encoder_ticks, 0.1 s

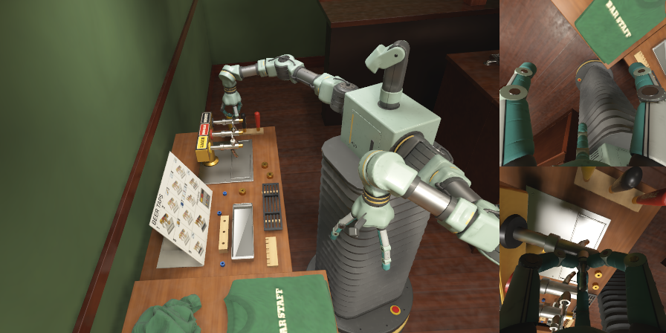R joints 98 81 -111 55 -110 95 -26, 357 -728 206, 0 -1 -100, -87 50 -1, 16, tips 0 -16 132, 14 7 131, -14 8 131. L joints 130 70 -97 120 -116 141 -33, 334 358 450, 0 0 -100, 84 -54 0, 142, tips 0 82 147, 71 -41 147, -71 -41 147. Torso joints 423. Base. Camera 758 808 1204, -22 -73 -65, -93 35 -8
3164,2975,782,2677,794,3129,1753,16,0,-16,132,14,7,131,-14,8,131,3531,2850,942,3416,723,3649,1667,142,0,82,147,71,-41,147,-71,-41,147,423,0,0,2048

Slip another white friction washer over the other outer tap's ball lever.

3163,2975,782,2676,795,3128,1753,17,0,-18,132,15,8,131,-15,9,131,3531,2850,942,3417,724,3649,1668,142,0,82,147,71,-41,147,-71,-41,147,423,0,0,2048
